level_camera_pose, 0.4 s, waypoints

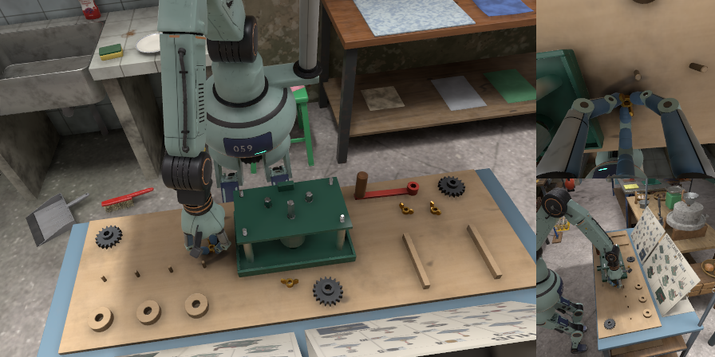R -187 764 499, 0 100 -1, -86 0 51, 13, tips 0 -13 146, 14 8 146, -12 7 146. Base. Camera 795, -6 74 67, 100 8 0
R453691375500600499414500551013t500500500i500500500m500500500 B500500500

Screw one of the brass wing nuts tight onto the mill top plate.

R458666378500600499401500513001t500508497i488493494m510494495
